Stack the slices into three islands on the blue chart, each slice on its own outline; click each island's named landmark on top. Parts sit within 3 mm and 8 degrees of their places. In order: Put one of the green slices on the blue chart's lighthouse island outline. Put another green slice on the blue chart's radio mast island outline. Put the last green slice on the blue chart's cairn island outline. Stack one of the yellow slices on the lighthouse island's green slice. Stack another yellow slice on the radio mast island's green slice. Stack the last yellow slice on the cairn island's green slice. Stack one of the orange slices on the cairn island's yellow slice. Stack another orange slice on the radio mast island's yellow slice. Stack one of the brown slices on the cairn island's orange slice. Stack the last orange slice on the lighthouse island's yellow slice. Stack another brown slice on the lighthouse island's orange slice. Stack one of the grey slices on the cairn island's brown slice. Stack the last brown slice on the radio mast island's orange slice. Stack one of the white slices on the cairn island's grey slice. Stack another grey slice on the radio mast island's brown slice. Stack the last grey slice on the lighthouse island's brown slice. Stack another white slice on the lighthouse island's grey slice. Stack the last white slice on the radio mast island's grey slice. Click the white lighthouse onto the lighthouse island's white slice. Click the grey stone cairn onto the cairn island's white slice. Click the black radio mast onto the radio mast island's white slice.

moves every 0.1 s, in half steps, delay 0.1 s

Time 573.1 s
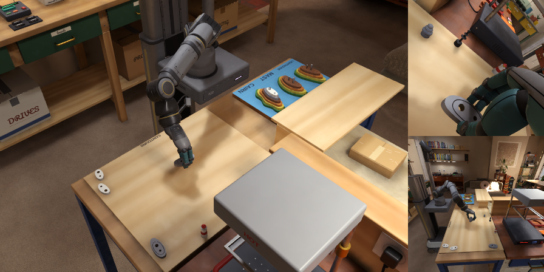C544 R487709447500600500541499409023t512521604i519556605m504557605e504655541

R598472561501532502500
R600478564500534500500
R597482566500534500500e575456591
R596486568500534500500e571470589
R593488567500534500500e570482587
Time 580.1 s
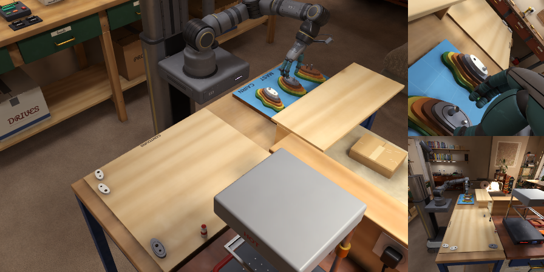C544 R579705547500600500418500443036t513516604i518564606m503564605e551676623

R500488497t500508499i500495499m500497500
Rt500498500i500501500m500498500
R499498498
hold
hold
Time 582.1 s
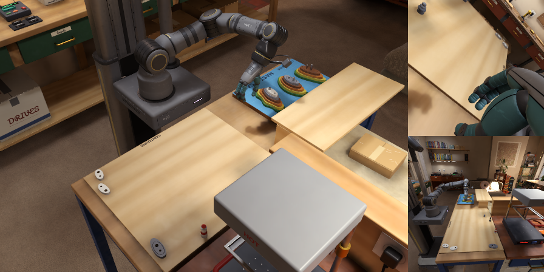C544 R530703504500600500418500443031t513518604i518561605m504561605e499675578

B500428499
B500430499
B500433499
B500437499
B500443499
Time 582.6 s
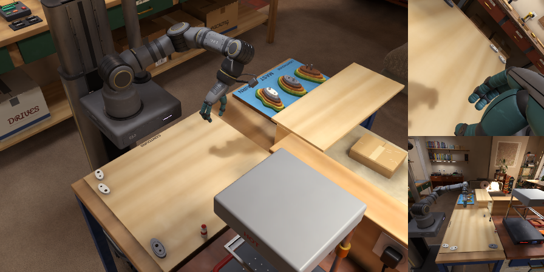C544 R504703482500600500417500444031t513518604i518561605m504561605e477675558

B500449500
B500455500
B500462500
B500470499
B500479499
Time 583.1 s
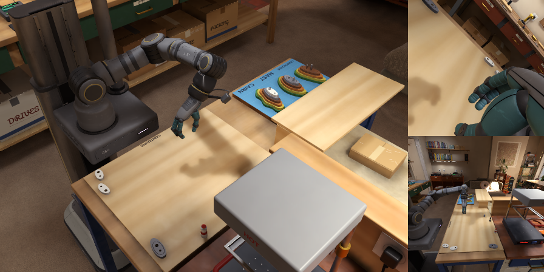C544 R483703464500600500417500444031t513518604i518561605m504561605e455675539

B500488500
hold
hold
hold
hold
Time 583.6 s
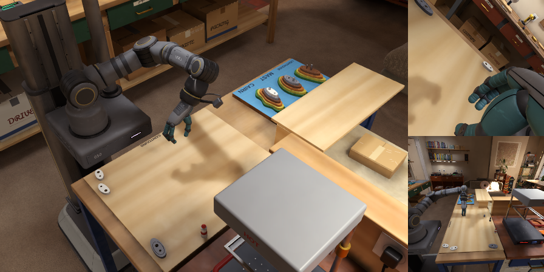C544 R480703461500600500417500444031t513518604i518561605m504561605e453675537

hold
R496500478
R490500452
R483500412500498500500
R479498382500496500500
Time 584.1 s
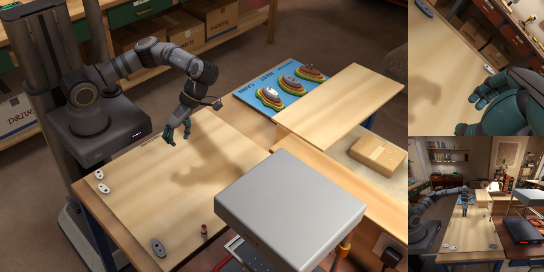C544 R479703454500600500417500444031t513518604i518561605m504561605e454675533

R474500358
R472500350500496500500e523492389
R470500344500496500500e515498379
R470500344500494500500e506500371
R470506344e494502365
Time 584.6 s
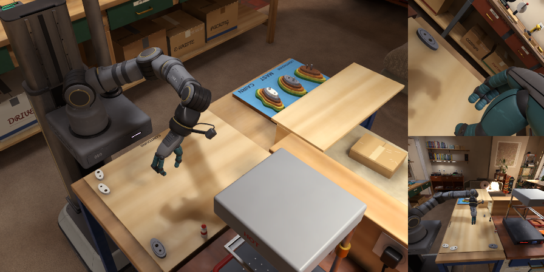C544 R473703423499600501419500441031t513518604i518561605m504561605e458673509

R471512348499496498500e483506364
R472522360499496498500e474512368
R476528374499496498500e464516381
R480536396499496498500e463522397
R485540415
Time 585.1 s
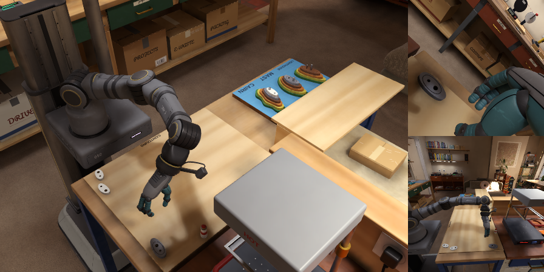C544 R468707396499600501421500439031t513518604i518561605m504561605e454675485

R488544439
R491544456499498498500
R495544471
R497544480
R497540487
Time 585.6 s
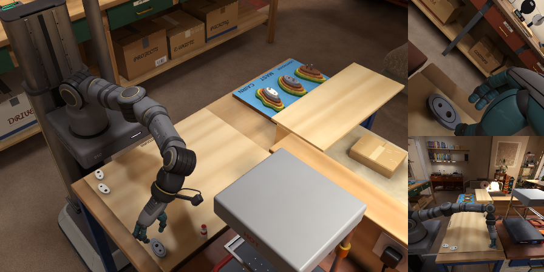C544 R466716385500600500421500438031t513518604i518561605m504561605e448680472

R498532491
R499518496
R499508498
hold
hold
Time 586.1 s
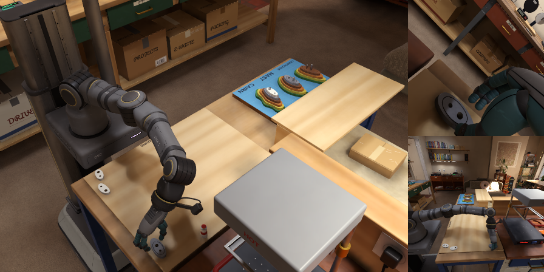C544 R465722383500600500421500438031t513518604i518561605m504561605e448682471

hold
hold
hold
R498498501
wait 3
R500510500
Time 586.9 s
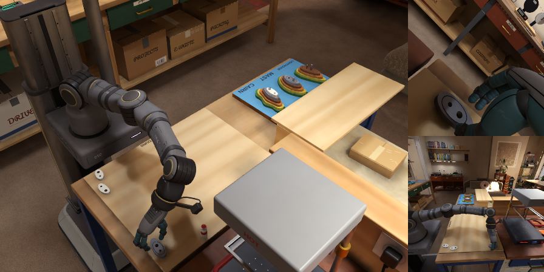C544 R465722383500600500421500438031t513518604i518561605m504561605e448682471

R502518499
R502518499
R500512500t500502500i500498500m500498500
Rt500504500i500496500m500496500
R498504501i500496500m500496500
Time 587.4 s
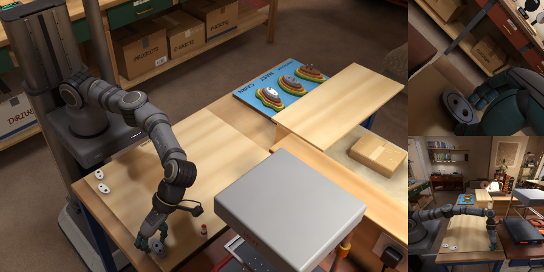C544 R466724383500600500421500438027t513519604i518559605m504559605e448683471

Rt500503500i500496500m500496500
Rt500498500i500501500m500496500
R499500498t500502500i500498500m499500500
Rt501511498i500493498m500499499
Rt501518495i500488497m500496498
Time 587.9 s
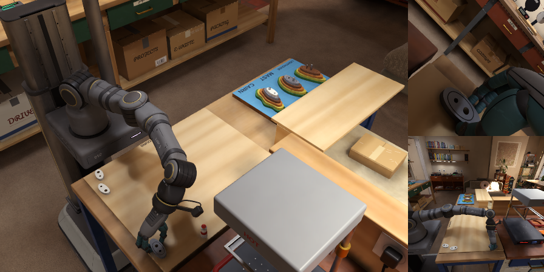C544 R466725383500600500421500438024t513520604i518558605m503556605e449684472

R500496500t502519494i499487496
R501476502500498500500t502518494i499486496m500494498
R504452505500494500500
R517434515500484500500
R532428528500472500500
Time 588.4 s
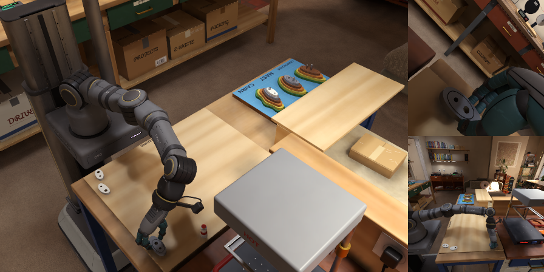C544 R467718384500600500424500435020t513523604i518557605m503555604e449680473

R550436545500456500500e534466570
R563446558500444500500
R575456571500430500500
R581464581500422500500
R585472591500416500500
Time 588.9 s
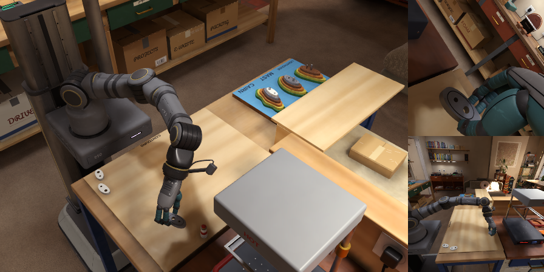C544 R479708395500600500452500412020t513523604i518557605m503555604e454674487

R586478595500414500500e500452604
R583484597500414500500
R579488596500416500500
R575490596500416500500
R570492597500418500500
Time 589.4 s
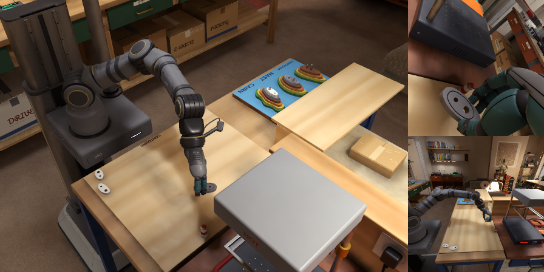C544 R497704416500600500514500401020t513523604i518557605m503555604e454663509

R569494598500418500500e463446537
R564496599500420500500e462450527
R563498601501420502500
R560498603502420499500
R557498605502418499500
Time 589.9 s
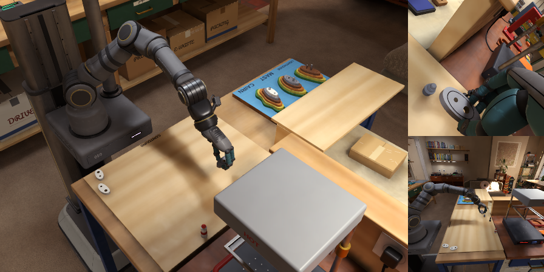C544 R512703438499600500568500427020t513523604i518557605m503555604e446651517

R555498610502416499500
R554498615500412500500e481478485
R554498622500408500500e491488485
R555498632500402500500e501498484
R551498640502398499500e511508481
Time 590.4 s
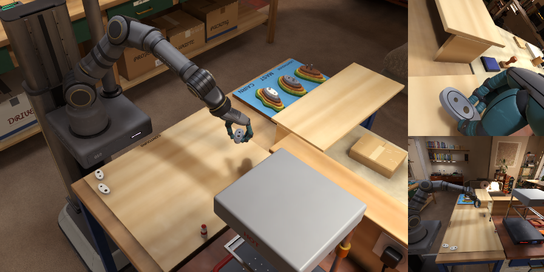C544 R525703463500600499599500484020t513523604i518557605m503555604e440644515

R546498644503396500500e522520483
R542498642503398500500e531532484
R535498630503408500500e536538487
R527500613502420499500
R517502591502436499500
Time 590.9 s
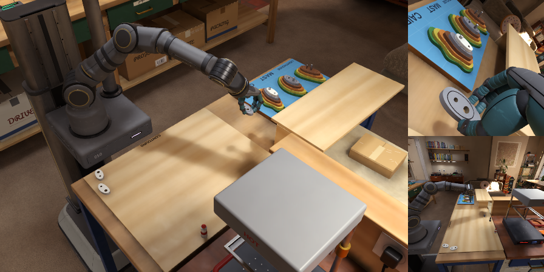C544 R536702495500600500580500559020t513523604i518557605m503555604e446650511

R511502570500450500500
R507500548501466502500
R505500532501478502500
R502500516503488500500
hold
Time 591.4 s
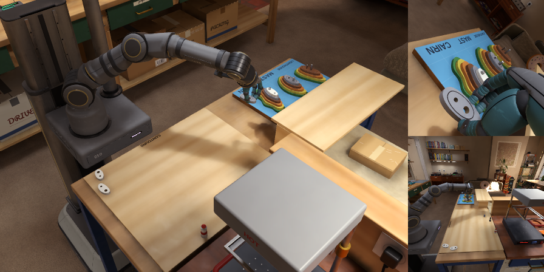C544 R538703506500600500563500578020t513523604i518557605m503555604e450655510

hold
R499498498
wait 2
B500506500
B500515500
B500527501
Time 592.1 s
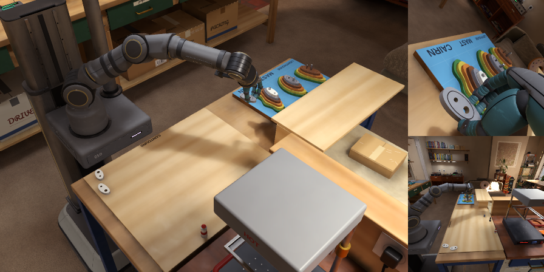C544 R539702507500600501562499579020t513523604i518557605m503555604e453656511

B500537501
B500547501
B500555501
B500561501
B500566502
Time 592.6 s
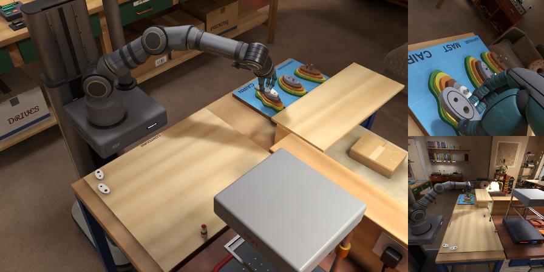C544 R554703521500600501561499579020t513523604i518557605m503555604e467656524

B500569502
B501570502
B501569501
B500566501
B500561501
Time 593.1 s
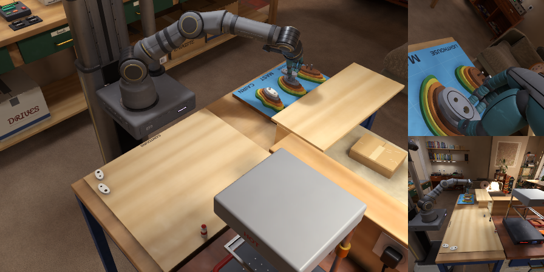C544 R584703547500600501561500579020t513523604i518557605m503555604e499656552

B500555501
B500547501
B500538501
B500528501
B500517501
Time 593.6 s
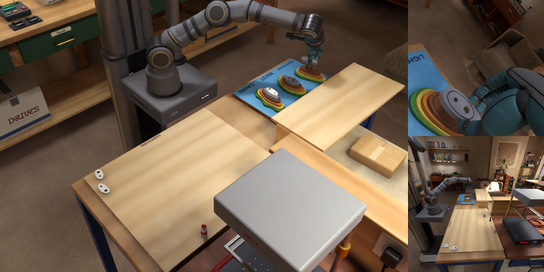C544 R602703563500600501561500580020t513523604i518557605m503555604e514656565

hold
hold
hold
hold
hold
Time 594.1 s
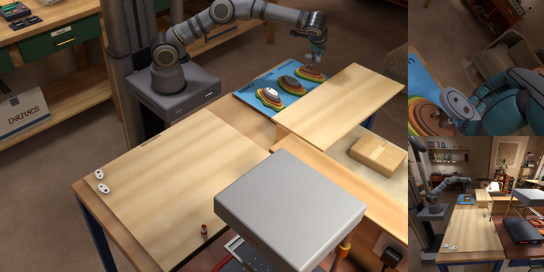C544 R605703566500600501560500580020t513523604i518557605m503555604e517656568

hold
hold
R492502493
R489504489
R489508489
R492512493
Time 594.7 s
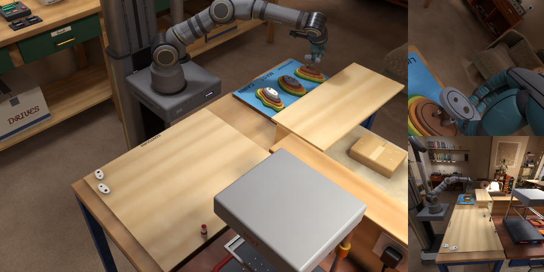C544 R604703565500600501560500580020t513523604i518557605m503555604e517655568

hold
hold
hold
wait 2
R498500497t503518494i500485495m501496499
R499504496500502500500
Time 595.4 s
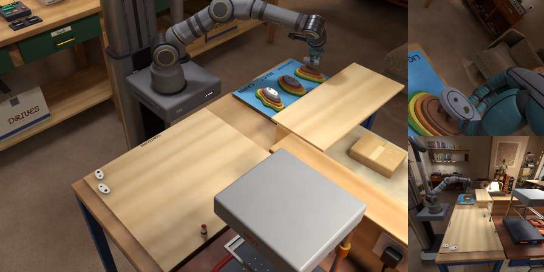C544 R603705565500600501560500580020t513523604i518557605m503555604e517654568

R498508494501504502500
R499510496
R499512496
R499512498
R499514498
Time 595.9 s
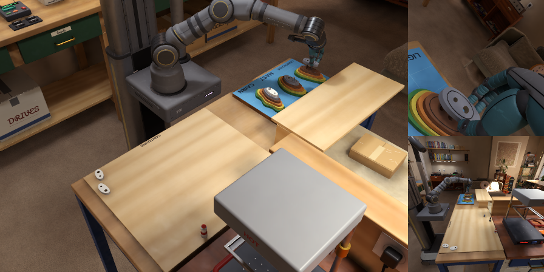C544 R603707564499600501562500579020t513523604i519557605m504555605e517655568

R499514498
R499514498
R499512498
R499512498
R499514498
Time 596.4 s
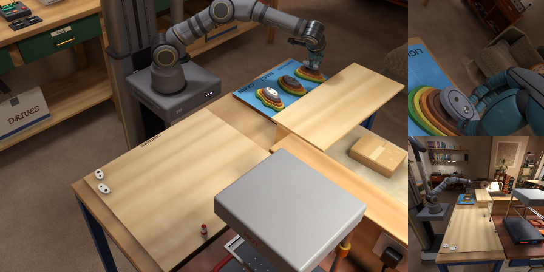C544 R603710564499600501562500579020t513523604i519557605m504555605e517655568

R499498498
hold
hold
hold
hold
Rt504518494m500495498
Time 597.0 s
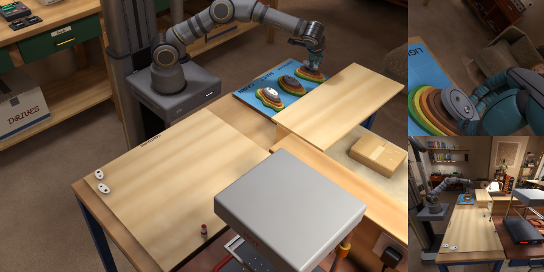C544 R603710564499600501562500579020t513523604i519557605m504555605e517655568

hold
R497502500
R497506500
R497510500499502498500
R497514500
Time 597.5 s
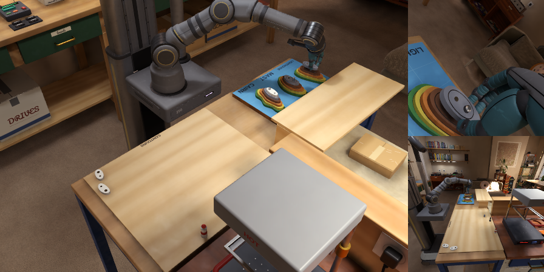C544 R603711564499600501562500578020t514523604i519557605m504554604e517655569

R496512501
R497508500498500501500
R497504500
hold
hold
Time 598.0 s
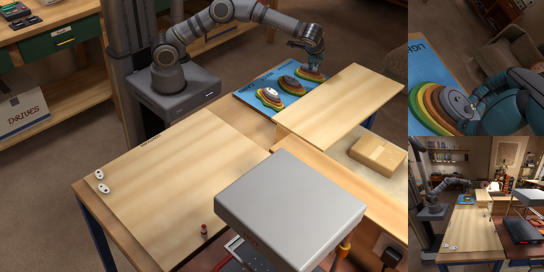C544 R603713564499600500563501578020t513523604i519557605m504554604e517655569

hold
R499498498
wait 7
Rt503513496i499490497m500497499
Rt501504499i500497499m500499500
Rt500499500i500501500m500501500
Rt500499500i500501500m500502500
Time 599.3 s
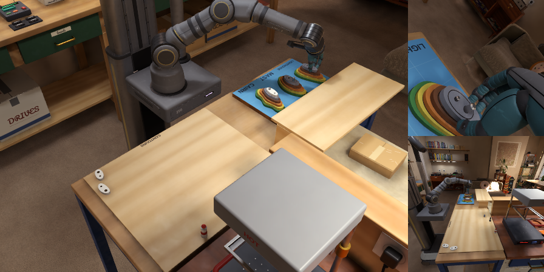C544 R603713564499600500562501578022t513522604i519558605m504555605e517655569

R499492498m500501500
R498472497502502499500i500501500m500501500
R493450491502508499500t500496500i500504500m500504500
R478444469499530498500i500505500
R463452445499552498500t500498500i500501500m500501500
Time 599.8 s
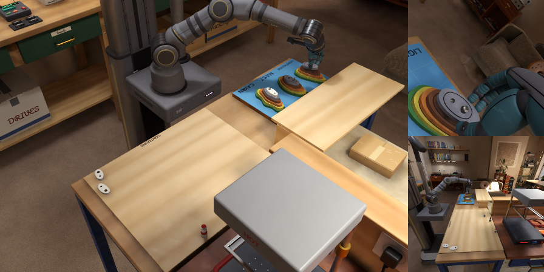C544 R603708563499600501565500576028t513519604i519561605m504558605e516654569

R448470424500572500500i500498500m500501500
R440484413500582500500i499498500e426434525
R432494403500592500500e426442525
R427498400500596500500t499500500e426450525
R423500400500594500500e432458520
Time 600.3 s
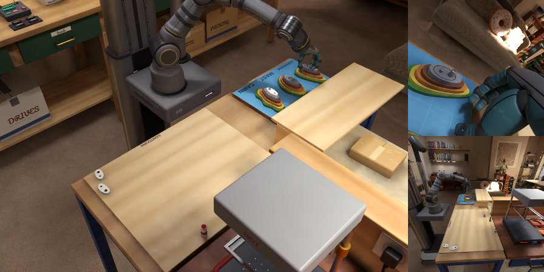C544 R589703545500600500598500522030t513518604i518561605m504560605e499638574

R424500402500588500500e442468520
R426498408500582500500e454480523
R427498412498580501500
R425498414498578501500
R421498412498578501500
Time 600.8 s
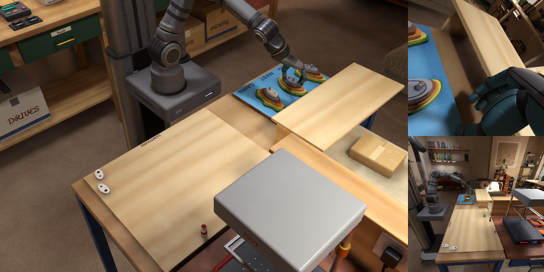C544 R575703527500600501594500466030t512518604i518561605m504560605e490633578

R411498402498584501500
R399498396498590501500e535538564
R388496392498594501500e551550562
R383494391497592500500e561556546
R375496392498590501500
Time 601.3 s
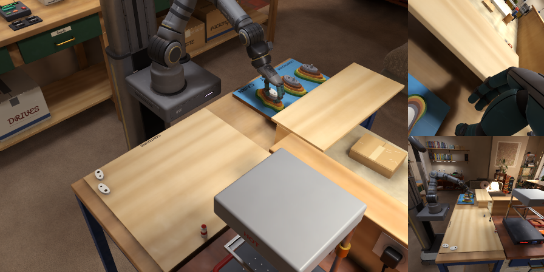C544 R553703506501600501554500416030t512518604i518561605m504560605e493638588

R371498395498588501500
R369498399498584501500
R366498402498580501500
R362500407500574503500
R360500411501570502500
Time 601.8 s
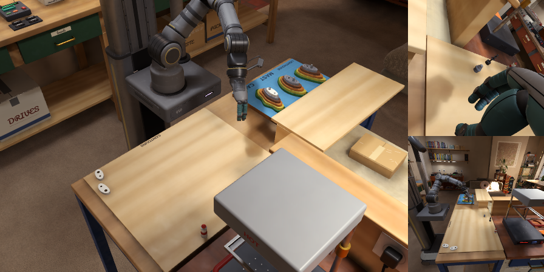C544 R525702484501600500493500400030t512518604i518561605m504560605e506648588

R357500416501566502500
R355500420500564500500e537522413
R351500426498558501500e529520407
R350500431498554501500
R349502435500550503500
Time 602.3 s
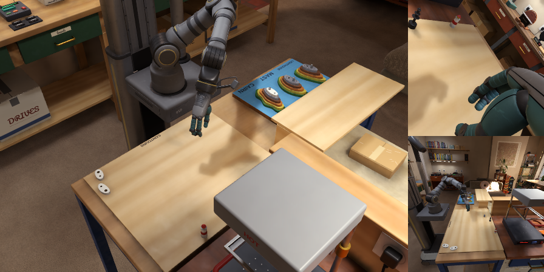C544 R490703466501600500444500417030t512518604i518561605m504560605e515653567

R347504439501546502500
R346508445500542500500
R344510449500538500500
R342512453498532501500
R343516457498528501500e450510397
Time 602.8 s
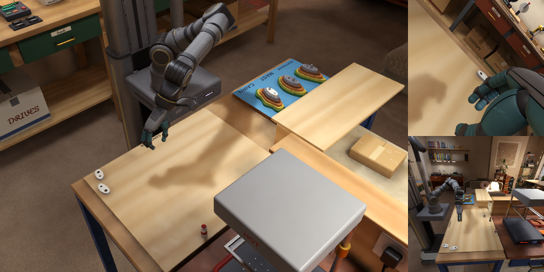C544 R457704454501600500421501438030t512518604i518561605m504560605e510653543

R344524462498524501500
R350530467498520501500
R362538473500516500500
R382546478498512501500
R409552484
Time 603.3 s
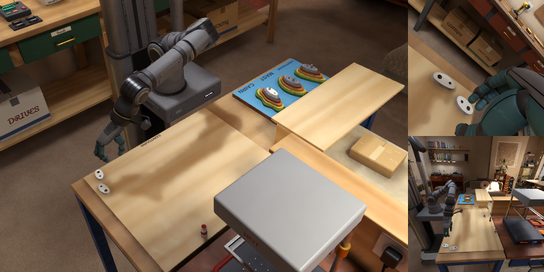C544 R425711448501600500413501451030t512518604i518561605m504560605e496655523

R436554489498504501500
R462548494
R480538498
R493524501
R497510500
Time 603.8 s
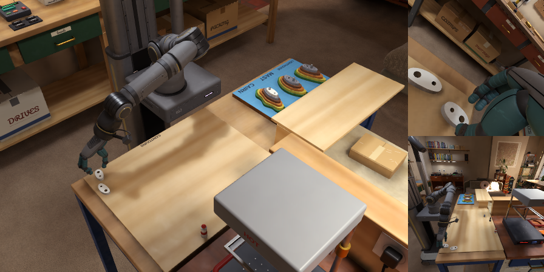C544 R416721446500600500412500452030t512518604i518561605m504560605e490658518

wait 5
R502500499
hold
hold
hold
R503502498
R506506495
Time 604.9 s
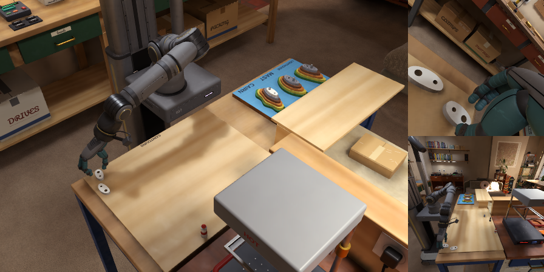C544 R416721446500600499412500452030t512518604i518561605m504560605e490659518

R506512495
R503518498
R502516499
R500510500t500502500i500498500m500499500
R500504500t500504500i500496500m500496500
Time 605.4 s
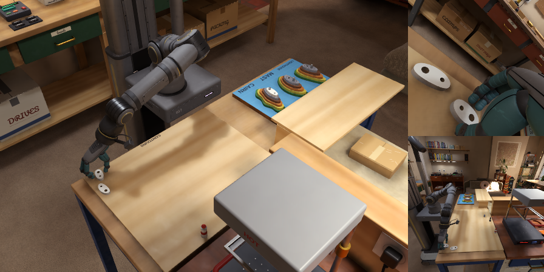C544 R417724445500600500412500452030t512518604i518561605m504560605e491660517

R500502500i500496500
R500502500t500503500i500496500m500496500
Rt500503500i500496500m500496500
Ri500496500
Ri500499500m500501501
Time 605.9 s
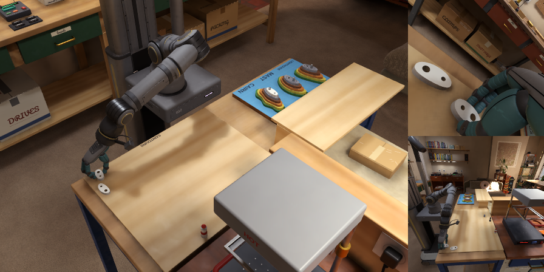C544 R417725446500600499412500452020t513522604i518555605m504554605e491660517

Rt501510497i500494498m500499499
R500496500t502517495i499490496m500496498
R503474500t502518494i499488496m500495498e505498504
R510444500500496500500t502518494i499487496m500494498
R534410499500486500500
R564390498500472500500
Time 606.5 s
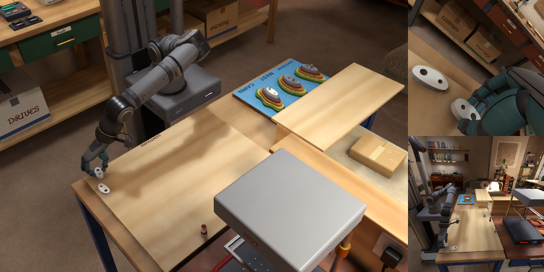C544 R418721446500600499412500452017t513525604i517555605m503554604e491659518

R601392500500458500500
R626406503500446500500
R646428508502438499500e521442592
R655442511502432499500
R661456515502430499500
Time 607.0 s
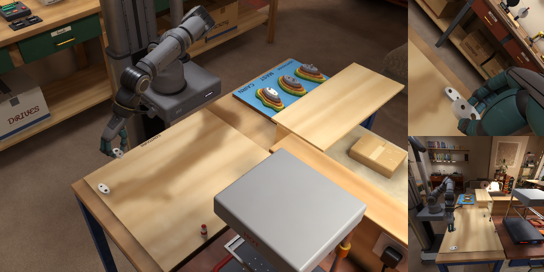C544 R442699446500600499435500424017t513525604i517554605m503554604e497644538

R662464519500430500500
R662472526500430500500
R663478533500430500500
R662482539502428499500e475470562
R661486545502428499500e470474553
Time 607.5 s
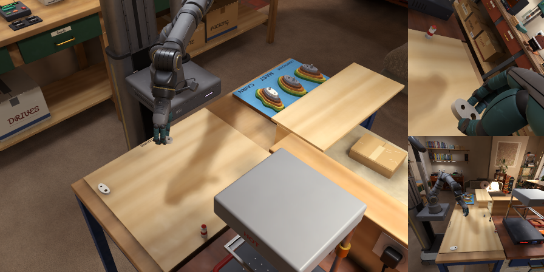C544 R474692450500600499477499403017t513525604i517554605m503554604e494636552

R659488551502428499500
R657490558502428499500
R651492565502428499500
R651496570500428500500
R647496578500430500500
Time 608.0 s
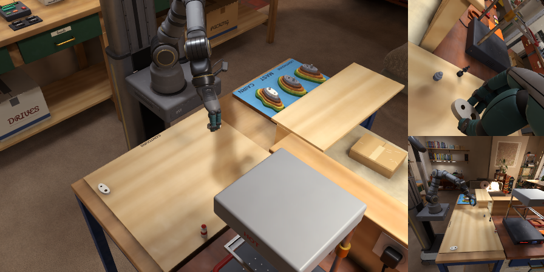C544 R509690461500600500531500405017t513525604i517554605m503554604e487631562

R645496585500428500500
R640496592502428499500e487494503
R634498598500428497500e498498501
R628500606502428499500t501518495m500495499
R624500611502428499500
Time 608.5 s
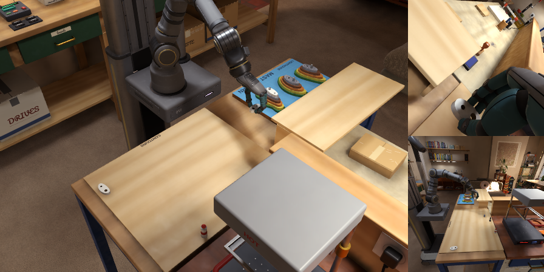C544 R543689482499600499579500439017t513525604i517554605m503554604e483630564

R618500616502428499500
R613500620502430499500
R608500626502430499500
R603502630502428499500e543520510
R597504635502428499500e550524512
